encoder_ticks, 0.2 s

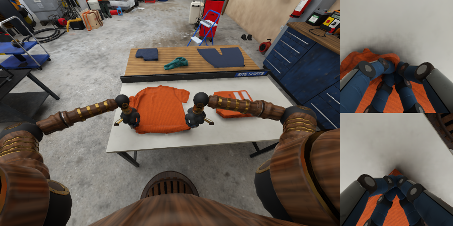R joints 60 70 -109 127 63 -88 -20, 497 -207 98, 0 0 -100, -2 100 0, 0, tips 0 -10 179, 8 0 183, -1 10 181, -12 2 181. L joints 57 69 -110 110 63 -80 -30, 580 239 34, 0 0 -100, -1 100 0, 3, tips 0 10 180, 14 -2 180, -1 -13 183, -6 -1 182. Torso joints 422. Base. Head -5 55. Camera 109 -6 836, 57 -5 -82, -9 -100 0
2734,2849,810,3495,2763,1051,1816,0,0,-10,179,8,0,183,-1,10,181,-12,2,181,2697,2838,799,3303,2769,1140,1707,3,0,10,180,14,-2,180,-1,-13,183,-6,-1,182,422,0,0,2048,1992,2673

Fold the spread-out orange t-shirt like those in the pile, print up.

2733,2846,807,3492,2759,1053,1815,0,0,22,155,-43,0,141,0,-36,141,36,0,141,2697,2835,796,3300,2764,1144,1706,0,0,-24,155,-33,0,143,0,38,139,44,0,141,422,0,0,2048,1990,2673
